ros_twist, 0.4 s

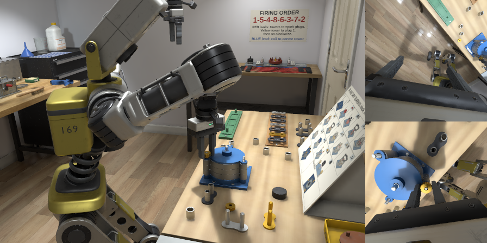R 331 -101 920, 0 1 -100, -95 -32 0, 29. L 339 340 1229, 0 0 -100, 0 -100 0, 110. Base. Camera 54 -972 1366, 21 91 -35, 97 -24 -3

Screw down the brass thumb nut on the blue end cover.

right_twist: {linear: {x: 0.000, y: 0.000, z: 0.000}, angular: {x: 0.00, y: 0.00, z: 0.09}}
right_gripper: {position: 0.041}
left_twist: {linear: {x: 0.000, y: 0.000, z: 0.000}, angular: {x: 0.00, y: 0.00, z: 0.00}}
left_gripper: {position: 0.110}
cmd_vel: {linear: {x: 0.000, y: 0.000}, angular: {z: 0.000}}
